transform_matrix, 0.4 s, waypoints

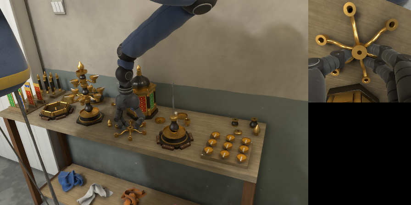R 598 -3 22, 0 -1 -100, -50 86 -1, 26, tips 0 -27 176, 15 24 178, -15 18 178. Camera -69 -799 643, 65 62 -44, 67 -74 -6
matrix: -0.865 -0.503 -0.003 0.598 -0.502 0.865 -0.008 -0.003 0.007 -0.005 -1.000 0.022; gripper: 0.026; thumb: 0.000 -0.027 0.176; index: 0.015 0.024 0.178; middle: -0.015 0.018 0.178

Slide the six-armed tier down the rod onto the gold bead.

matrix: -0.864 -0.504 -0.003 0.596 -0.503 0.864 -0.009 -0.013 0.007 -0.007 -1.000 0.075; gripper: 0.011; thumb: 0.000 -0.021 0.174; index: 0.015 0.016 0.176; middle: -0.015 0.012 0.176
